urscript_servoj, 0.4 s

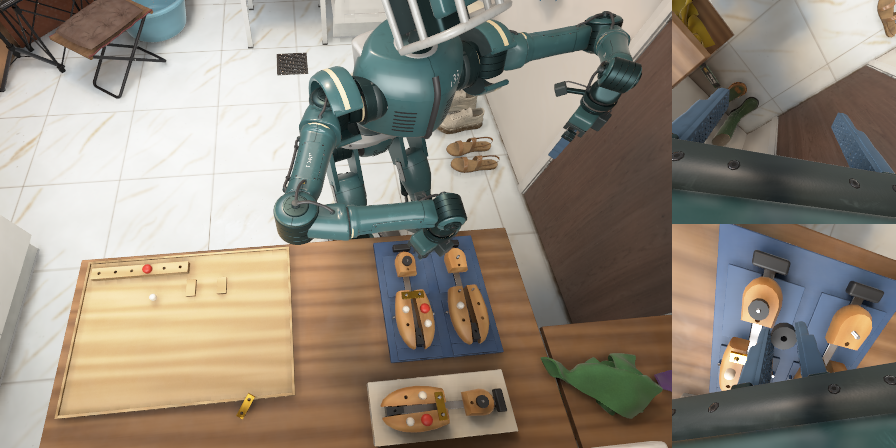R joints 95 40 -93 112 -85 90 -117, 407 -134 880, -2 0 -100, -16 99 0, 24. L joints 108 79 -84 127 -72 107 -106, 318 322 981, -1 0 -100, -39 92 0, 110. Torso joints 294. Base. Camera 653 -509 1756, -41 21 -89, 43 90 2
servoj([1.6638, 0.6999, -1.6162, 1.9591, -1.4854, 1.5638, -2.0480]) # right
rq_move(198) # right
servoj([1.8862, 1.3825, -1.4575, 2.2137, -1.2534, 1.8718, -1.8576]) # left
rq_move(0) # left
set_torso([0.294])
set_base([0.000, 0.000, 0.0000])

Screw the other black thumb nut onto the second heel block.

servoj([1.6213, 0.4058, -1.5944, 1.7184, -1.5180, 1.5616, -2.6541]) # right
rq_move(255) # right
set_base([0.000, 0.000, 0.0001])
